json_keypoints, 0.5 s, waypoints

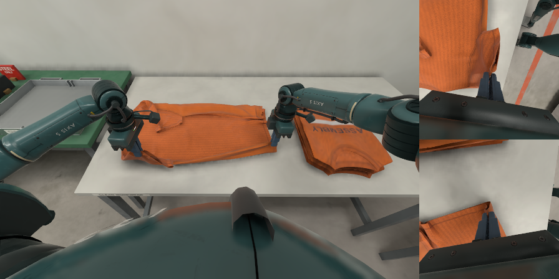R 569 -159 852, -12 -1 -99, -98 -18 12, 3. L 387 297 927, -3 -2 -100, -99 -10 3, 4. Base. Head 10 50. Camera 105 13 1378, 63 11 -77, 17 -98 0
{"right": {"points": [583.1, -157.7, 970.7, 580.2, -157.4, 850.2, 558.1, -161.4, 852.9]}, "left": {"points": [391.3, 298.5, 1046.4, 375.5, 295.5, 926.9, 399.2, 297.9, 926.1]}, "base": [0.0, 0.0, 0.000], "head": [0.176, 0.873]}

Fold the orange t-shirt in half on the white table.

{"right": {"points": [605.5, -152.1, 974.8, 598.1, -153.4, 854.5, 575.7, -157.4, 858.1]}, "left": {"points": [426.8, 303.1, 1067.5, 409.4, 300.1, 948.2, 432.3, 302.3, 947.1]}, "base": [0.1, 0.0, 0.000]}
